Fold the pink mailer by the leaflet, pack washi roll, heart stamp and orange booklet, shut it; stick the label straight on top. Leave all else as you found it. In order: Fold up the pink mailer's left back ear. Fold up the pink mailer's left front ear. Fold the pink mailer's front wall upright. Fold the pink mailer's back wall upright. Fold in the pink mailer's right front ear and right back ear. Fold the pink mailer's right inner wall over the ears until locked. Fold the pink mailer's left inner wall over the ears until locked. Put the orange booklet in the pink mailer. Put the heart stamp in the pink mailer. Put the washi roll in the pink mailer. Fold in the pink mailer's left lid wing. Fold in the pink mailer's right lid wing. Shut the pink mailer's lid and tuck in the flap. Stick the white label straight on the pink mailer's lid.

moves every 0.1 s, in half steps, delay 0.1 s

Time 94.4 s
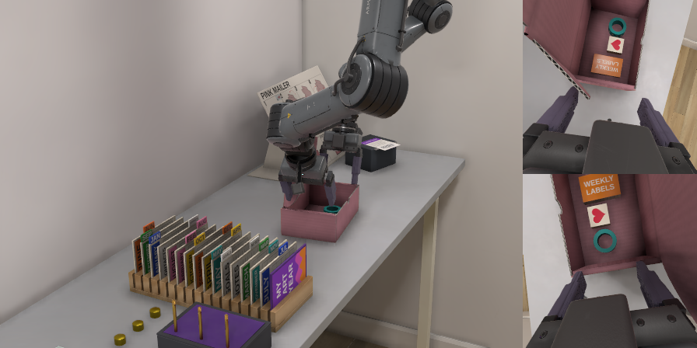C520 R546676707486593465408500538080e615572759 L526664650518587546593500462094e544574555

L531496560
L501498558
L485498554
L470498542
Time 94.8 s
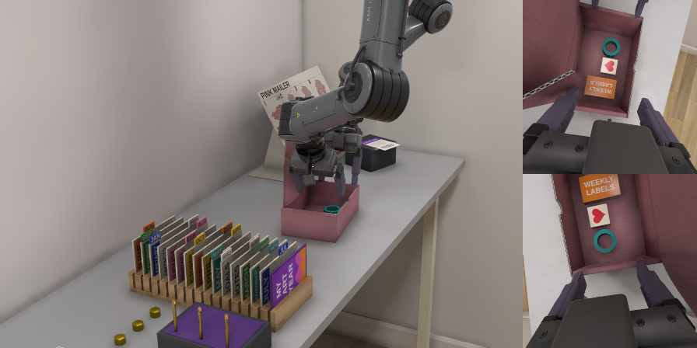C520 R546676707485593465408500538080e615572759 L530664664519587546593500462094e545580565

L464498529
L468498518
L478500511
L485500504
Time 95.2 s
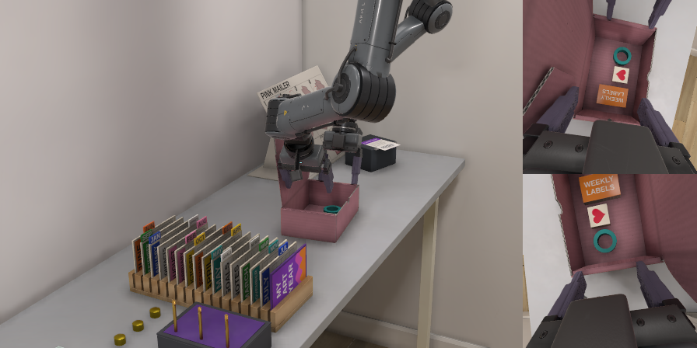C520 R546676707485593465408500538080e615572759 L524664669519587546592500462094e541581570

L496500498
L525498477
L552498453
L544502433
